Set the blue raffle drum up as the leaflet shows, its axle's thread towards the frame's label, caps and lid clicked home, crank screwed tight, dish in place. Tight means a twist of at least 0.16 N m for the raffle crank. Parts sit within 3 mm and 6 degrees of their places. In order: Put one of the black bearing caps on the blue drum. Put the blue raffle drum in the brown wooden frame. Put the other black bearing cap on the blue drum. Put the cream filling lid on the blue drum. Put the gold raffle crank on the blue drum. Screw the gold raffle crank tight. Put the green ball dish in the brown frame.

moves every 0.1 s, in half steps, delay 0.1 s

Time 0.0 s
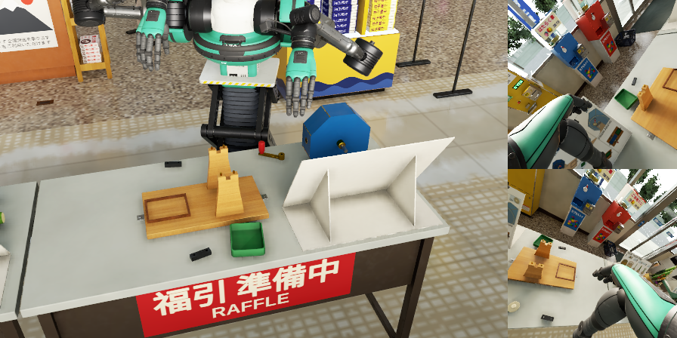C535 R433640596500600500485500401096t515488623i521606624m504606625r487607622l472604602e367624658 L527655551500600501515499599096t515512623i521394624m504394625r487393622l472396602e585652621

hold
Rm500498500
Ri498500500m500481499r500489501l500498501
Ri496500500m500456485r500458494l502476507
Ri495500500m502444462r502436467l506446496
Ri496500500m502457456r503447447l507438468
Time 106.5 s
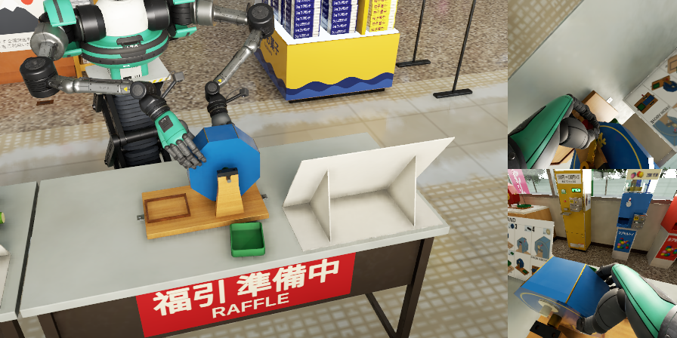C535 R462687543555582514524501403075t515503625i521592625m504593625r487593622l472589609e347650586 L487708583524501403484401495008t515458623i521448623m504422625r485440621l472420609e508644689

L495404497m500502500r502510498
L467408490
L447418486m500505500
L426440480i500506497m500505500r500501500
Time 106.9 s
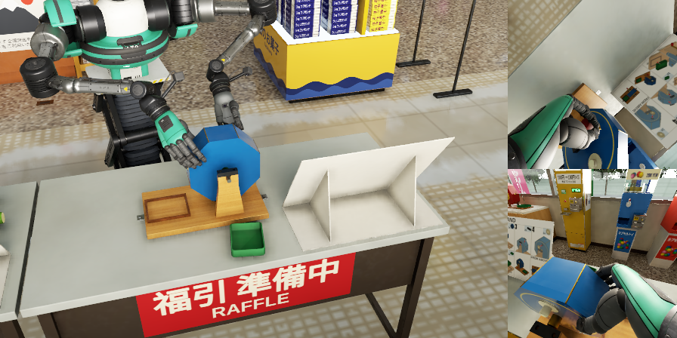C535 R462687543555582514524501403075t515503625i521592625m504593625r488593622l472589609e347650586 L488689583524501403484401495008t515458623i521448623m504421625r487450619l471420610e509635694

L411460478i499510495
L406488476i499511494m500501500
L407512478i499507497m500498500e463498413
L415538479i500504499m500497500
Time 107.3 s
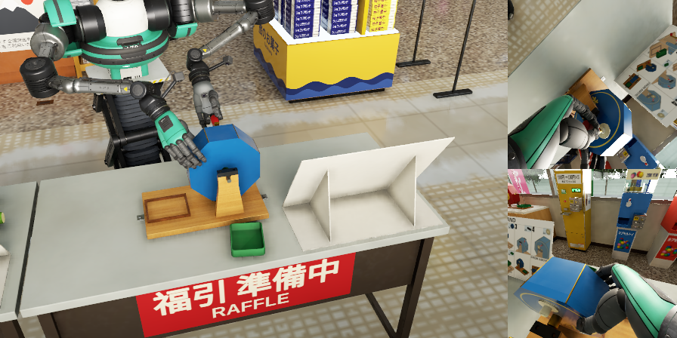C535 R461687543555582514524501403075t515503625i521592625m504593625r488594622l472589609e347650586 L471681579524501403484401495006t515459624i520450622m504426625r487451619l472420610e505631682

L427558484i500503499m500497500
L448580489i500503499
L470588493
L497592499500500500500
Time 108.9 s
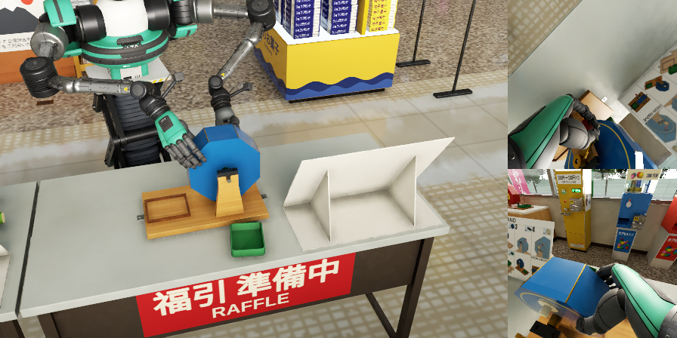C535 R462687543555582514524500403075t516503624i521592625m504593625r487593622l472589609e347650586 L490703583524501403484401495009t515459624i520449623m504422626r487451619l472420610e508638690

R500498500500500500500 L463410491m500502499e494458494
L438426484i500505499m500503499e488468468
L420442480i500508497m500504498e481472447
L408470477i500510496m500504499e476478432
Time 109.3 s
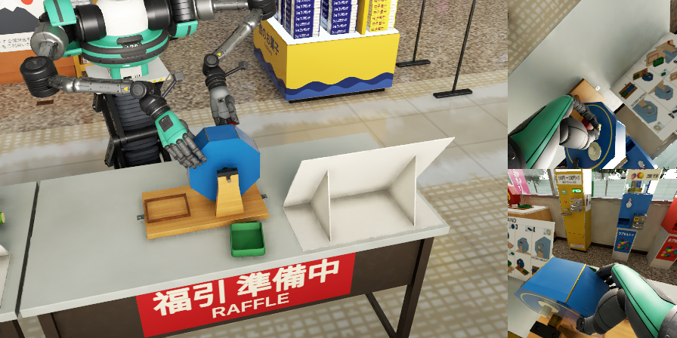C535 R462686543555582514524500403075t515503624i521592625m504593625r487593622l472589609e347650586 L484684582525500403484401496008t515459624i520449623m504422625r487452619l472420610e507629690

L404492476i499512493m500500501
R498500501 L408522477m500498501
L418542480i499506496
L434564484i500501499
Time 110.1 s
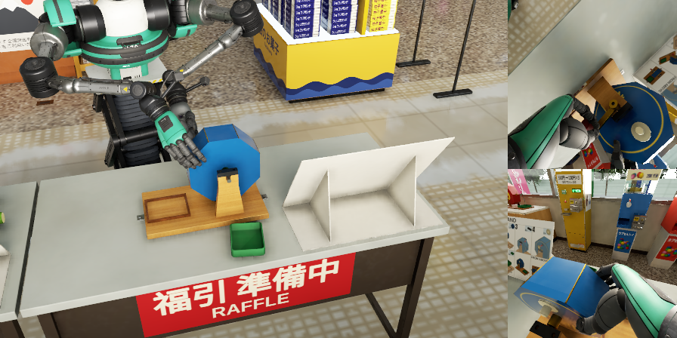C535 R461687543555582514524500403075t516503624i521592625m504593625r487593622l472589609e347650586 L455698574525500403483401496008t514459624i521450622m504422625r487452619l472420610e495636663

Rt500522499m501495500r501496500 L549578514e512530517
L561556518i499505497
L567538518i499504498
L557518515i499503498e527512544
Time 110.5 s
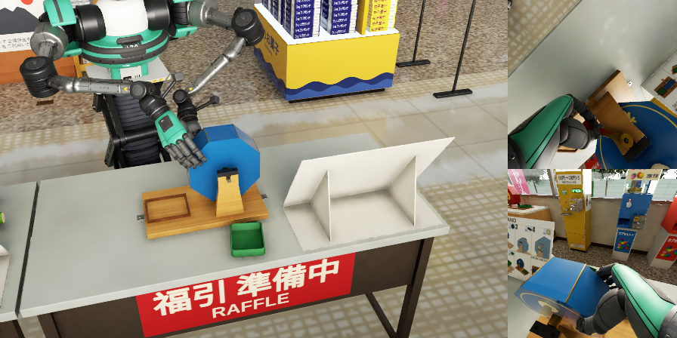C535 R461687543555582514524500403075t515503624i521592625m504593625r487593622l472589609e347650586 L464714577525500403483401496008t514459624i521450623m504422625r487452619l472420610e497643665

L546508512i500503499e524516543
L525500507i500503499e515512527
Li500503499
hold
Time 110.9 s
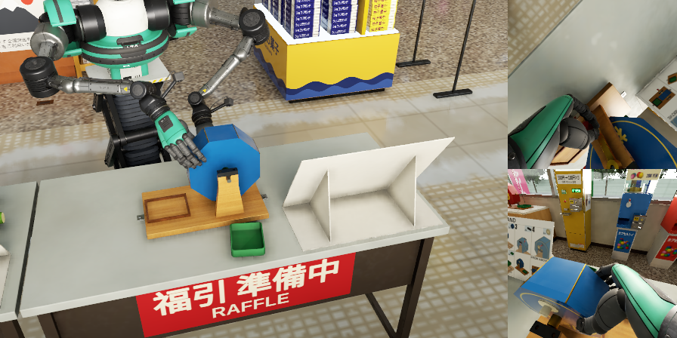C535 R461687543555582514524500403075t515503624i521592625m504593625r488593622l472589609e347650586 L474717579525500403484401496008t514459624i521450623m504422625r487452619l472420610e501645673

hold
L516498505
L535492510
L553480514
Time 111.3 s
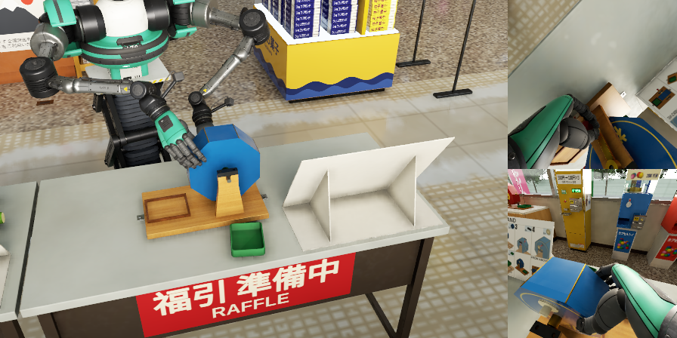C535 R461687543555582514524500403075t515503624i521592625m504593625r488593621l472589609e347650586 L474717579524500403484401496008t514459624i521450623m504422625r487452619l472420610e502645674

L562466516e525482559
L561446514e523484566
L550430511
L530416507
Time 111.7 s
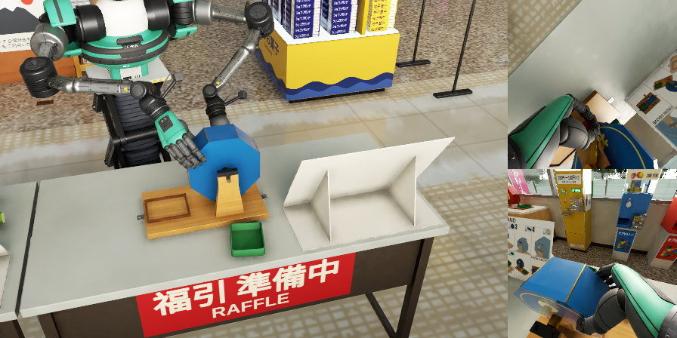C535 R462687543555582514524500403075t515503624i521592625m504593625r488593621l472589609e347650586 L486710582524501403484401495008t514459624i521450623m504422625r487452619l472420610e507642685

L509412503
L486410496
L465416490m500502500
L444428484i500504498m499503500
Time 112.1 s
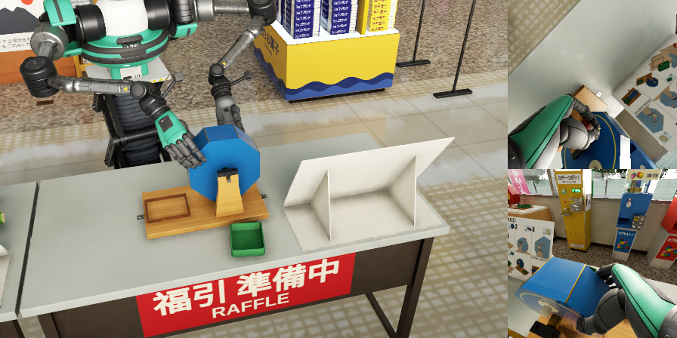C535 R462687543555582514524500403075t515503624i521592625m504593625r488593621l472589609e347650586 L489693583524501403484401495009t514459624i521450623m504421625r487452619l472420610e509635693

L429446481i500506497m499505500e485468452
L415468479i499508496m499506500
L409488479i499509495m500503500
L411512478m501499500
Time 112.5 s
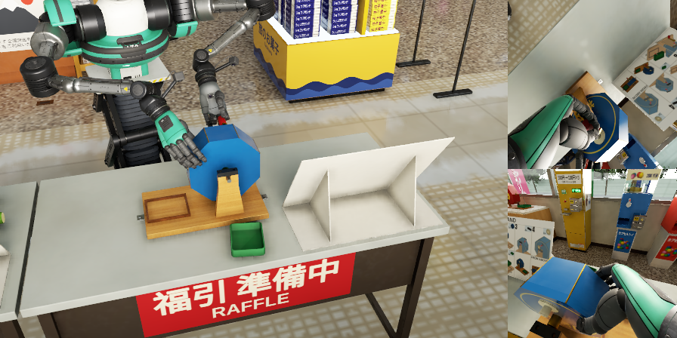C535 R462687543555582514524500403075t515503624i521592625m504593625r488593621l472589609e347650586 L476681579524501403484401495006t514460624i521451622m503425625r487452619l472420610e506628685

L420534480i500503499m501497500
L432554484i499501500m501496500
L446568488
L467582494m500499500
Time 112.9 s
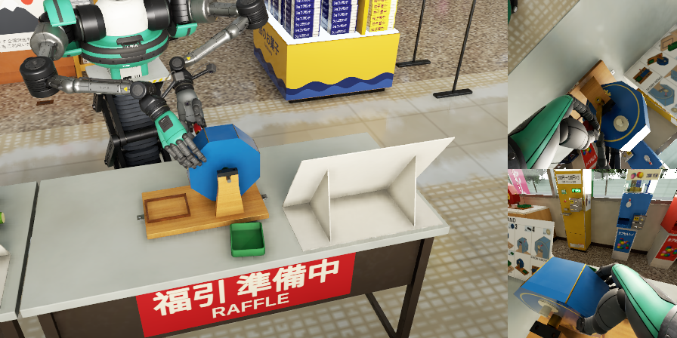C535 R462687543555582514524500403075t515503624i521592625m504593625r488593621l472589609e347650586 L460687575525500403484401495008t514460624i521451622m504423626r487452619l472420610e499632669

L487588498i500502499e483544472
L512586505e493540490
L532580509i500503498
L546564512i500505497m499502499
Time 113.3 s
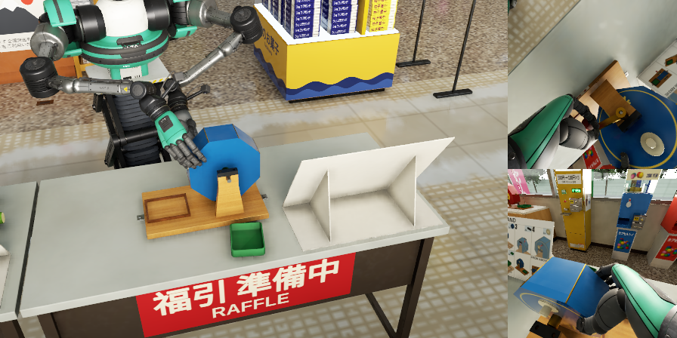C535 R461687543555582514524500403075t515503624i521592625m504593625r488593621l472589609e347650586 L456704574525500403483401496009t514460624i521450622m504421626r487452619l472420610e495641663

L551550515i500507496
Rt502522499i499487500m500494500r500496501 L550530513i500505498
L546518512i500503499m500499500
L537508511i499502500
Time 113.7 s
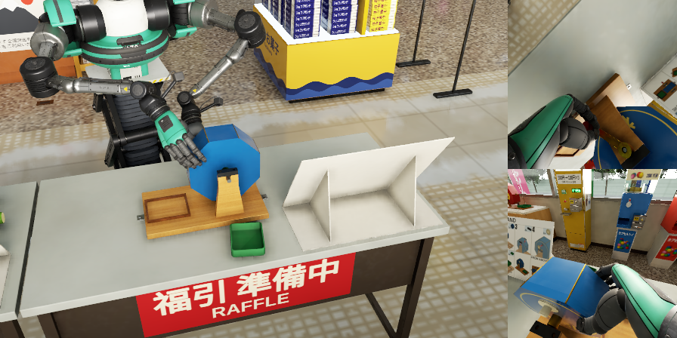C535 R462687543555582514524500403075t515503624i521592625m504593625r488593622l472589609e347650586 L466715577524500403484401496007t514460624i521451621m503423625r487452619l472420610e498645668

L530504509
Rt501522499m500495500r500498500 L525500507i499502499
L523498505
hold
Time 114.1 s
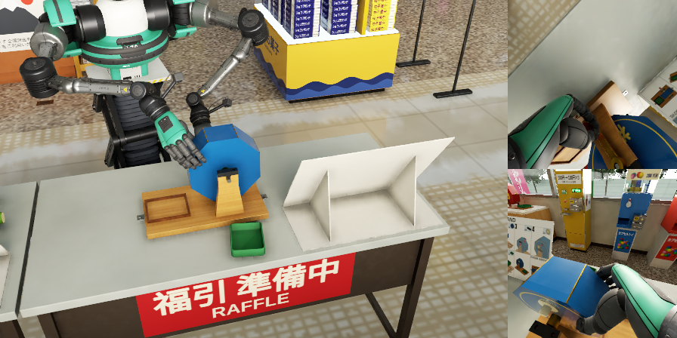C535 R461687543555582514524500403075t516502624i521592625m504593625r487593622l472589609e347650586 L472717578524500403484401496008t514460624i521450623m503422625r486451620l472420609e501645672

hold
L504496501
hold
Rt501517500i500491501m500496500 Lt501510501i500486503m500513501r501486502l501512500
Rt500506500i500497500m500499500r500499500 L499498498t501518501i500482503m501507501r501476501l501507500
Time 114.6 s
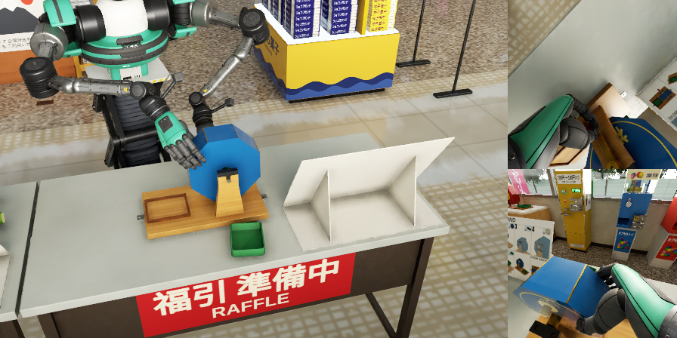C535 R461687543555582514524500403075t515503624i520592625m504593625r487593622l472589609e347650586 L474717579524501403484401495008t514459624i521450622m503422625r486450620l472420609e501645673

Rt500499500i500501500m500501500r500501500 L495502497t501522501i500477503m501500500r503467500l501500500
Ri500501500m500501500r500501500l500501500 L494502502t500522500i500479501m501488499r504468498l499490500
Rt500498500i500502500m500502500r500502500l500502499 L494500506i500485500r502484499l500489500
Rt500498500i500502500m500503500r500503500l500503499 L492498520m500493500r499498501
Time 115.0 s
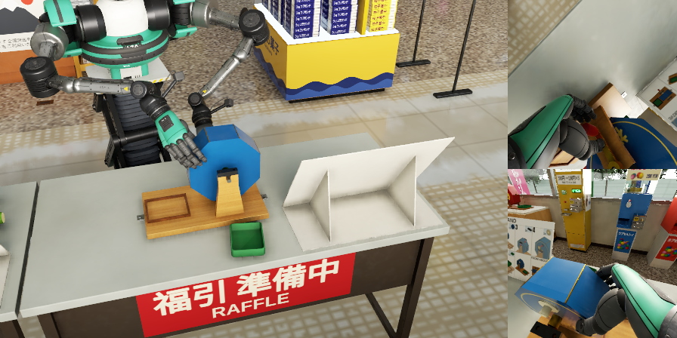C535 R462686543556582514524500403079t515500624i520594625m504594625r487594622l472589609e347650586 L473717579525500403484401495045t515483625i521424626m504422625r489414620l471420610e501646673

R498498501t500494500i500505500m500506500r500506500l500508497 L490498533r498505501
R489484497t500490500i500509500m500510500r500508500l499513495 L489498544
R479468494t500489499i500509499m500509500r500508500l500510496 L488498546r500502500
R472460492t500493499i500506499r500507500l500508496 L488496546m500501500e512516532
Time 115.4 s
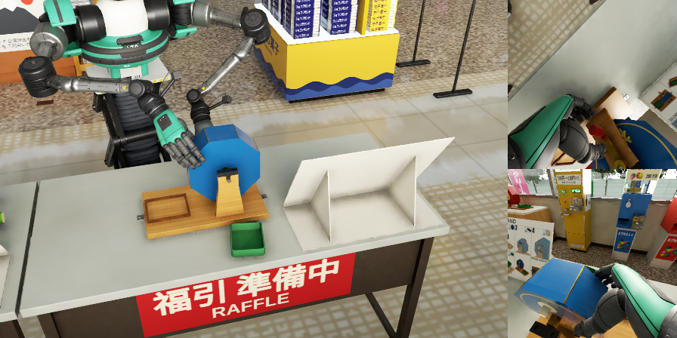C535 R460684542556582514524500403095t515492624i521602625m504602626r487601622l472598606e347650586 L471717586524501403484401495055t515488624i521418625m504417625r488417621l472415610e503646676

R471460495l500505497e473478496 L489498544
R473460494 L494498527
R477462495 L497498509
R484480497 L498500501
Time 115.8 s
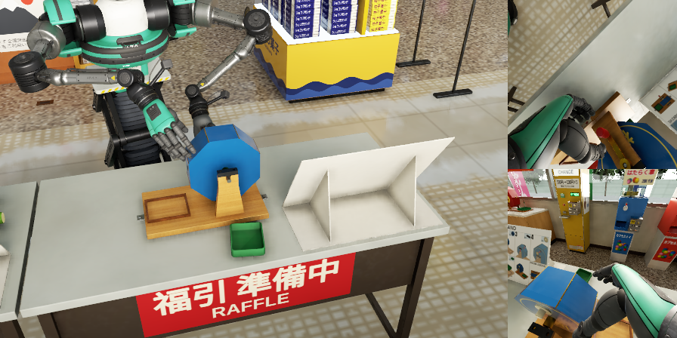C535 R454676541556582514524500403096t515488623i521606624m504606626r487607622l472602604e341646585 L469717593524500403484401495055t515488624i521418625m504418625r488417621l472415610e505648681

hold
R500498500
hold
hold
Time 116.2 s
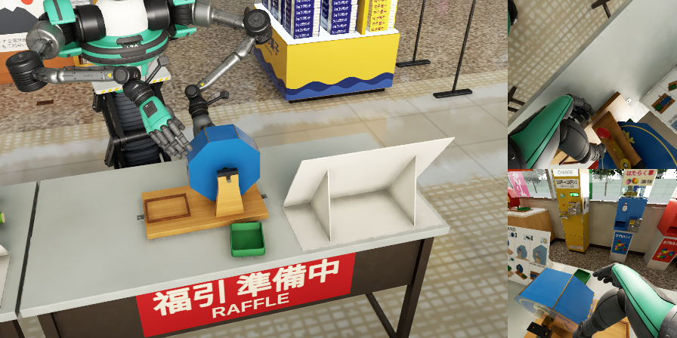C535 R453674541555582514524500403096t515488623i521606624m504606626r487607622l472601604e340645585 L469717593524500403484401495055t515488624i521418625m504418625r488417621l472415610e505648681

hold
Rt500499500i500502500m500501500
Rt500494497i500508496m500505497r501502499l499504498
Rt500485492i500515492m500513492r501508495l499506496
Rt501480487i500520487m500516489r501512492l498515490
Rt500482487i501519485m500516488r500521485l499516487
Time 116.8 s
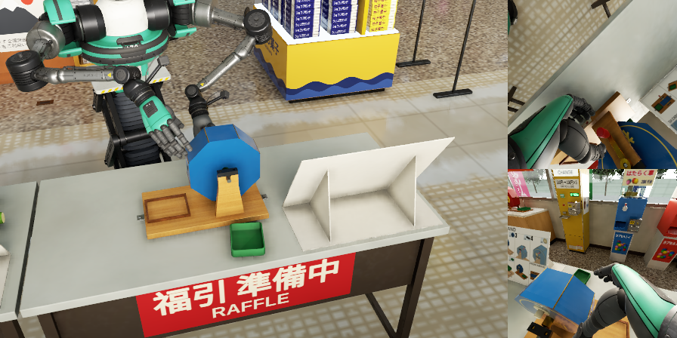C535 R453674541555582514524500403096t515478618i520613621m504614621r488611620l472604602e340645585 L469717593524500403484401495055t515488624i521418625m504418625r488417621l472415610e505648681

Ri501512488m500512490r500516488l498518484
Rt499495495m500509493
Rt499499498r500504496
Rt497500499l499503496
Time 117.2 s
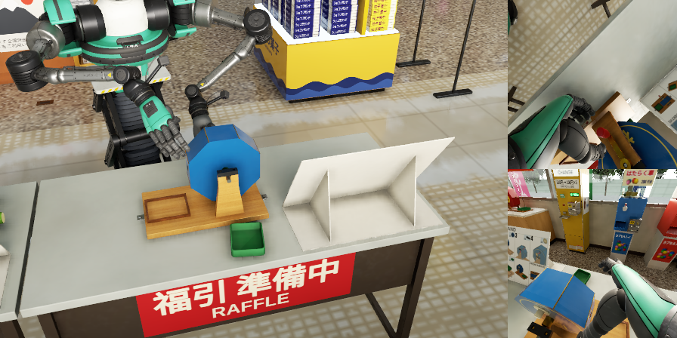C535 R453674541555582514524500403096t515464607i521629607m503629609r488629606l470623586e340645585 L469717593524500403484401495055t515488624i521418625m504418625r488417621l472415610e505648681

R480502496499496503500t500505505i500495505m501494506r500493506l502495505 L516496510
R444508489497490505500t501511509i500489509m501488510r500488509l502495505 L545488528e520500563
R407514480496486506500t502511509i500489509m500488509l501495506 L573476537e528494600
R388518477494480508500t501504502i500499500m500499499r500496503l500499501 L590462538
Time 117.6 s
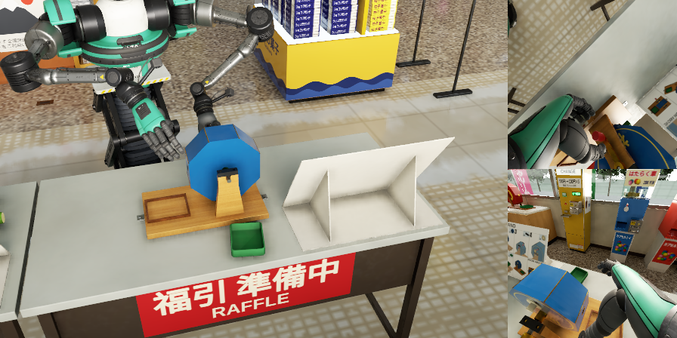C535 R446676539553583515529500404096t515470613i521623613m504623615r488622612l472617592e336645585 L475716596525501403484401495055t515488624i521418625m504418625r488417621l472415610e507647686

R378520474493478511500t500496497i500499501m500498501r500499501l500498501 L598450529
R376522475493478511500t500498498i500498502m500498501r500499501e411498523 L599444520e505480608
R376522473493478511500t500501500i500496503l500499501 L595442513
R378522474495478510500t500503502i500497502 L588446512
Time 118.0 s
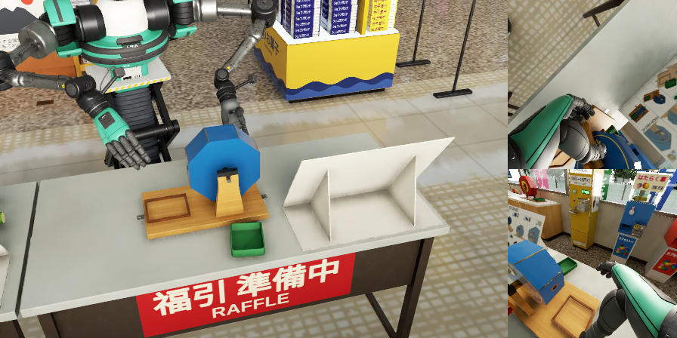C535 R421680534545588518543497410096t515471613i521619616m504619617r488619614l472615594e316646588 L495705602524501403484401495055t515488624i521418625m504418625r488417621l472415610e510643710

R378522474495478510500t500504503m500501500 L573454510
R378522474493478511500t501502501i500497501m500500501 L557464509
R376522475493478511500t500502501i500499500 L542472505
R376522475495478510500t500502500i500499500m500499500 L531480505
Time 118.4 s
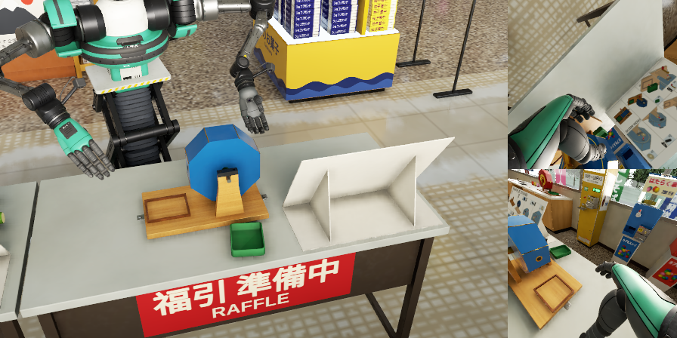C535 R395685529535591519556496417096t515476616i521616617m504618618r488618615l472615594e302647594 L509696604524501403484401495055t515488624i521418625m504418625r488417621l472415610e509641723

R378520474495478510500t500503502i500500501m500499500e464494524 L520488502
R378522474493478511500t500500501i500501500m500500499 L509494501
R378522474494476513500t500499500m500501500
R376524475494476513500
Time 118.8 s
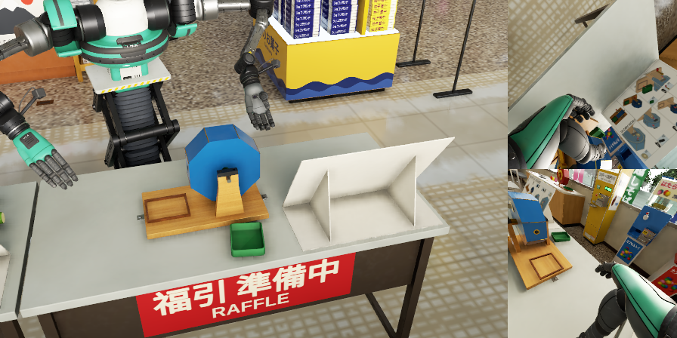C535 R369689524526595520569496427096t515477617i521617618m504617618r488618615l472615594e294646600 L513694604524500403484401495055t515488624i521418625m504418625r488417621l472415610e508640725

R379520476493478511500
R381520477493480511500
R395518479495480510500
R414516482496484508500
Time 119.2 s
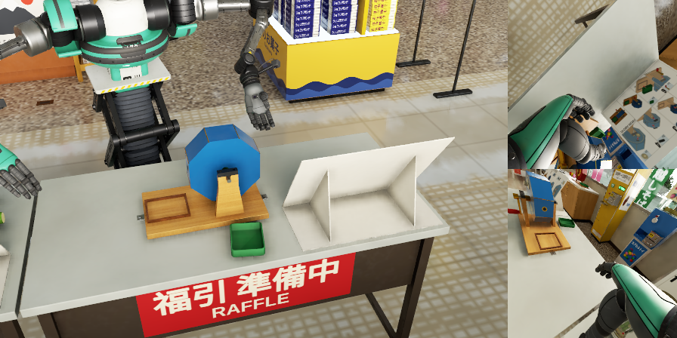C535 R344694519516597518579498439096t515476616i521617617m504618618r488618615l472615594e291647602 L513694604524500403484401495055t515488624i521418625m504418625r488417621l472415610e508640725

R444510489497490505500
R475504495
R494500500
hold
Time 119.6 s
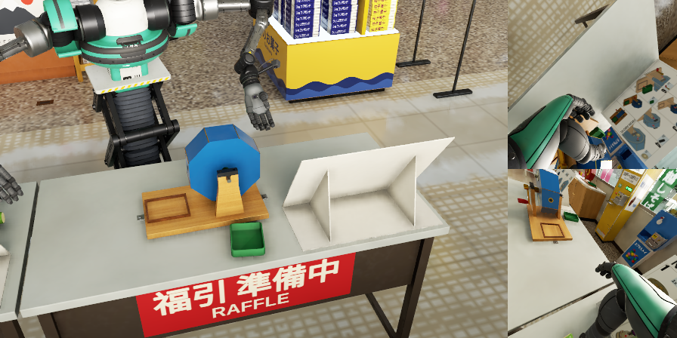C535 R334696517512598517583500444096t515476616i521617617m504618618r488618615l472615594e293648601 L513694604524500403484401495055t515488624i521418625m504418625r488417621l472415610e508640725

hold
B501501503
B505502512
B511504524
B517507537
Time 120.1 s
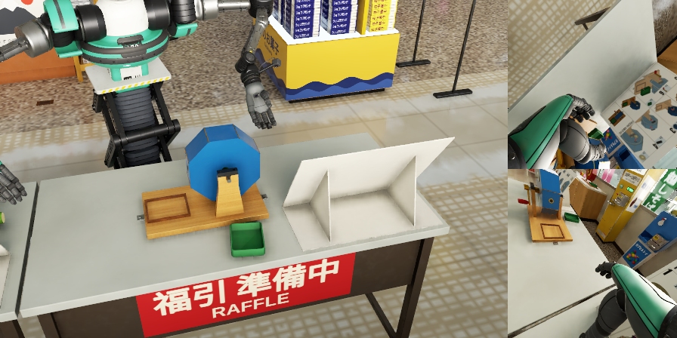C535 R338695515512598517584499446096t515476616i521617617m504618618r488618615l472615594e294648599 L515694607527500404484401495055t515488624i521418625m504418625r488417621l472415610e508640727

R505502496 L505504496500500500500 B522510548
B526512559
B529514567
B532515574
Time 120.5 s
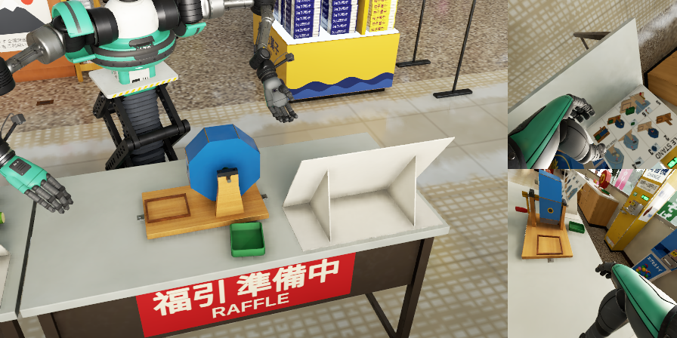C535 R374696504509598519591500459096t515476616i521617617m504618618r488618615l472615594e315648583 L535694621541500409484401493055t515488624i521418625m504418625r488417621l472415610e510640737

B534516578
B535517580
B535517579
B534516577
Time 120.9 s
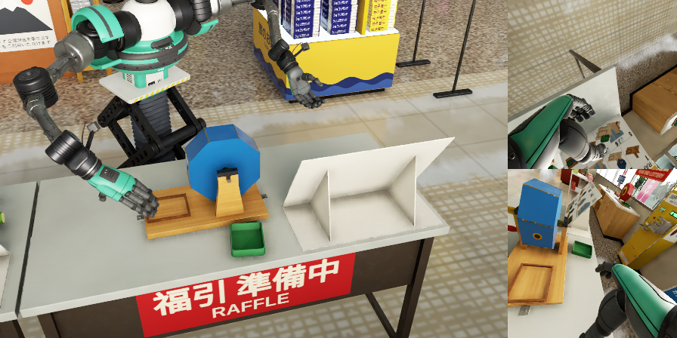C535 R429696497504598521598500480096t515476616i521617617m504618618r488618615l472615594e353648562 L560694647560500420486401489055t515488624i521418625m504418625r488417621l472415610e510640755

B531515572
B528514564
B524511555
B520509545
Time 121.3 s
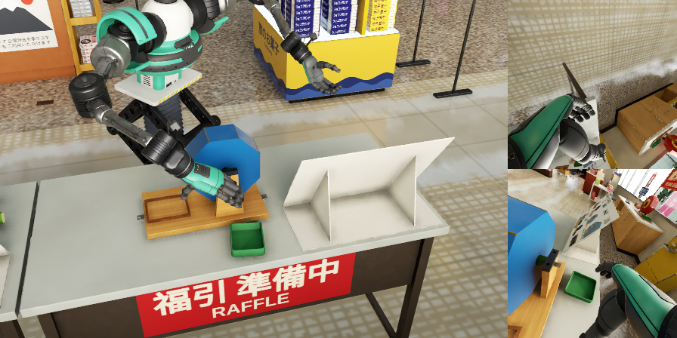C535 R478696503500598521600500500096t515476616i521617617m504618618r488618615l472615594e393648550 L578694676575500433489401487055t515488624i521418625m504418625r488417621l472415610e506640772

B514506532
B508504519
hold
hold
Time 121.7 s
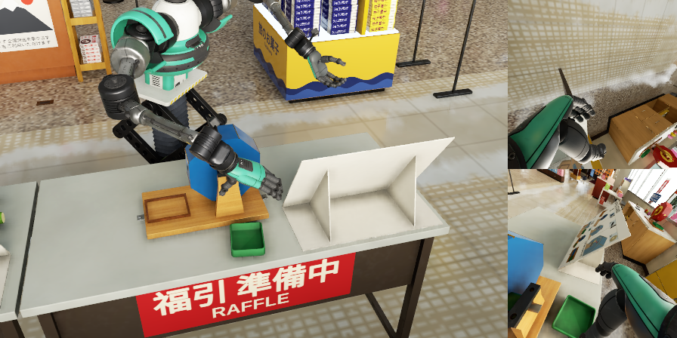C535 R498696508498598521600500508096t515476616i521617617m504618618r488618615l472615594e412648548 L583695689580500440490401486055t515488624i521418625m504418625r488417621l472415610e503641779

hold
hold
hold
hold
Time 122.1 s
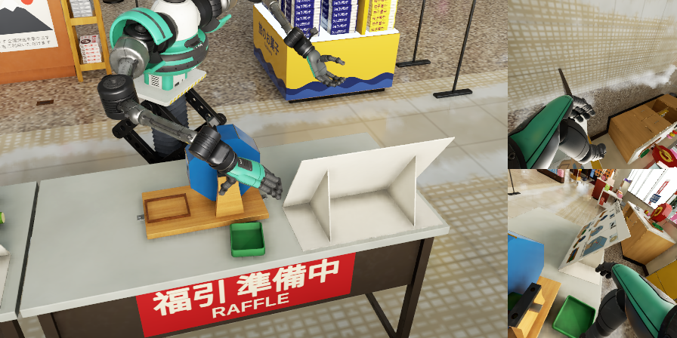C535 R498696508499598521600500508096t515476616i521617617m504618618r488618615l472615594e413648548 L582694688580500440490401486055t515488624i521418625m504418625r488417621l472415610e503640780

hold
hold
R495534497
R492570494
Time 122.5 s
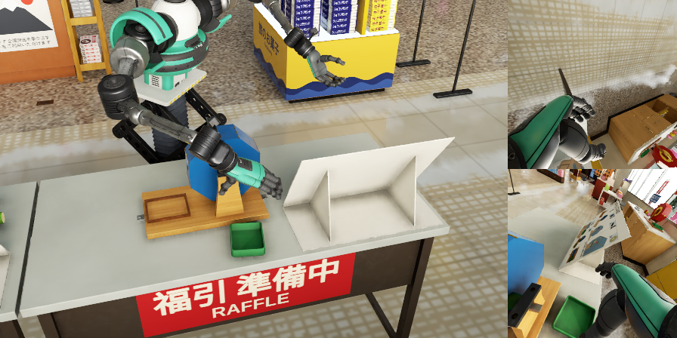C535 R498696508499598521600500508096t515476616i521617617m504618618r488618615l472615594e413648548 L582694688580500440490401486055t515488624i521418625m504418625r488417621l472415610e503640780

R487590494
R489586493500502500500
R492574496
R496556499
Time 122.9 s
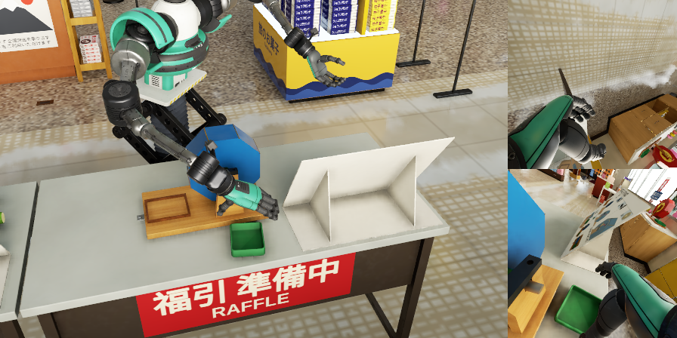C535 R496714506498598521600500507096t515476616i521617617m504618618r488618615l472615594e414653549 L582694688580500440490401486055t515488624i521418625m504418625r488417621l472415610e503640780

R498540501
R498528501
R498516501
hold
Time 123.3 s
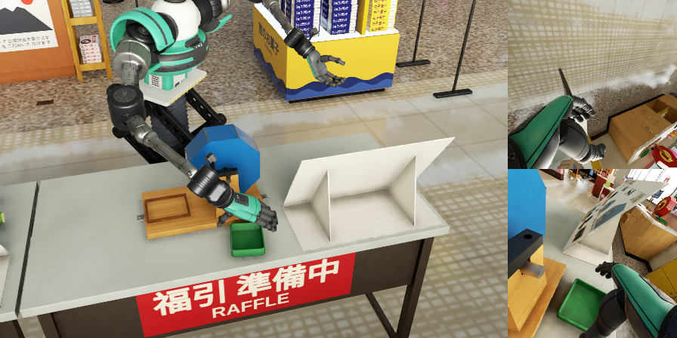C535 R495722506498598521600500507096t515476616i521617617m504618618r488618615l472615594e416657550 L582694688580500440490401486055t515488624i521418625m504418625r488417621l472415610e503640780

hold
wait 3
R502498499
hold
hold
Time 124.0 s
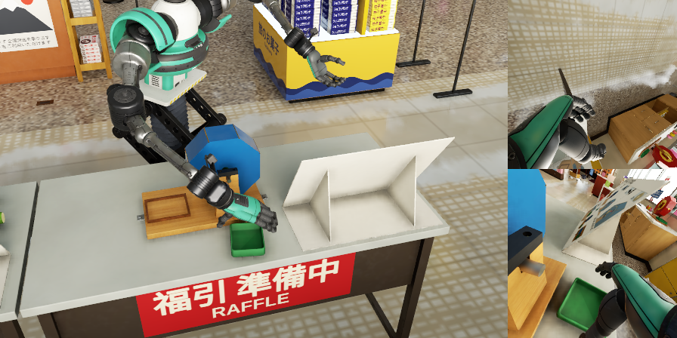C535 R495722506499598521600500507096t515476616i521617617m504618618r488618615l472615594e416657550 L582694688580500440490401486055t515488624i521418625m504418625r488417621l472415610e503640780

hold
R503520495t500505503i500496503m500495503r500495503l500496504
R503542491
R503546495i500495503m500495503r500495503l500495504
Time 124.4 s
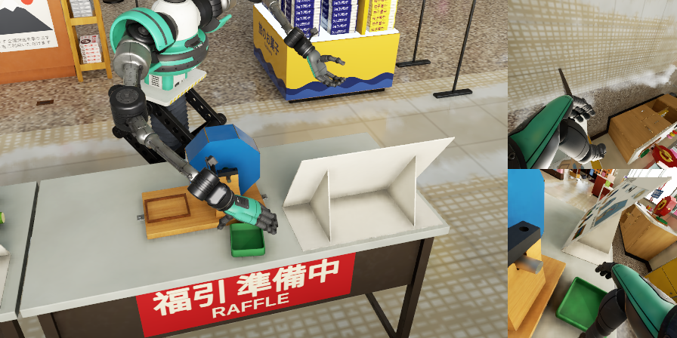C535 R496724505499598521600500507096t515478618i521616618m504616620r488616616l472613596e418658550 L582694688580500440490401486055t515488624i521418625m504418625r488417621l472415610e503640780

R501536497i500494503m500495503r500496503l500496503
R500520500i500495503m500495503r500496503l500496503
Rt500501501i500496503m500495503r500496503l500496503
Rt500502501i500496502m500495502r500494502l500495503
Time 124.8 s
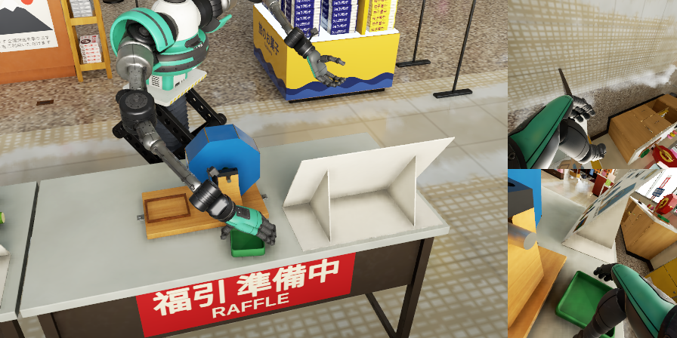C535 R496731505499598521600500507096t515481619i521610622m504610623r488611620l472608600e423661552 L582694688580500440490401486055t515488624i521418625m504418625r488417621l472415610e503641780

Rt500505503i500494503m500495502r500494501l500494503
Rt500505503i500494502m500495501r500494501
Rt500505502i500497501m500495500r500494500l500499501
Rt500506502i500497501m500496500r500495500l500501500
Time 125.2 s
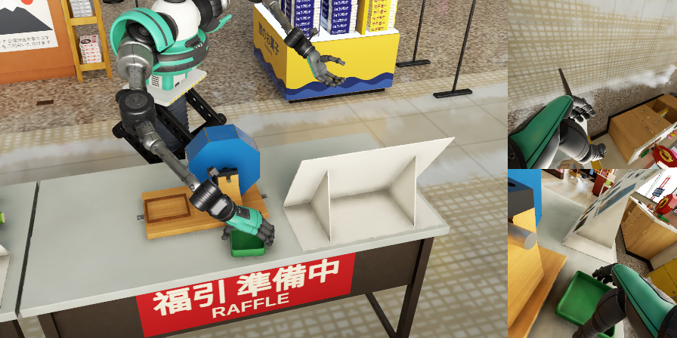C535 R496731505499598521600500507096t515486622i521603625m504604626r488604622l472602603e422661552 L582694688580500440490401486055t515488624i521418625m504418625r488417621l472415610e503640780

Ri500494501m500495500r499495500
Rt500506501i500494500m500495500r499495500l501498501
Rt500508501m500495500r500495500l501496502
Ri500497500m500495500r500495500l500496502
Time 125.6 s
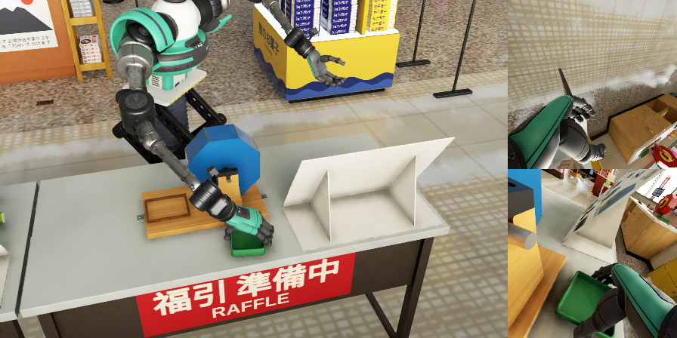C535 R496731505499598521600500507090t515492624i521597626m504598625r487597622l472601604e422661552 L582694688580500440490401486055t515488624i521418625m504418625r488417621l472415610e503640780

Rt500501500i500501500m500495500r500499500l500495502
Rt500505501i500497500m500499500r500499500l500495502
Rt499513502i500494501m500499500r500498500l500499501
Rt499522502i500490501m500498500r500497500l500499501
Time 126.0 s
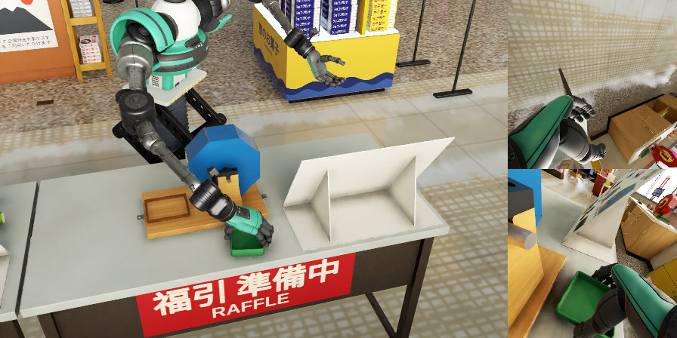C535 R496731505499598521600500507088t516493624i521596625m504595625r487595621l473594607e422661552 L582694688580500440490401486055t515488624i521418625m504418625r488417621l472415610e503640780

Rt499523502m500496500
Rt499521502i500490501m500495500r500496501l500499500
Rl500499501
R497494499l500498501
R490464489500506500500t498520502r501497500l500499501
